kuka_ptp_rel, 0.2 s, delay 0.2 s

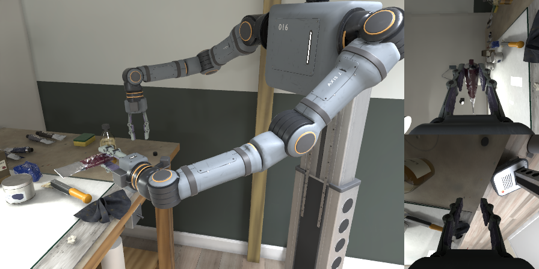R joints -3 63 89 71 -86 -62, 419 -487 1043, 1 14 -99, -87 50 6, 40. L joints 37 -13 43 84 -66 -10, 639 -128 1143, 26 -97 0, 0 0 -100, 30. Torso joints 917. Camera 812 612 1484, -49 -79 -36, -85 53 0

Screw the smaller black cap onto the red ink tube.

R: PTP_REL {A1 -5.99, A2 1.93, A3 -3.42, A4 2.97, A5 5.48, A6 -8.17}
L: GRIP(28.1)
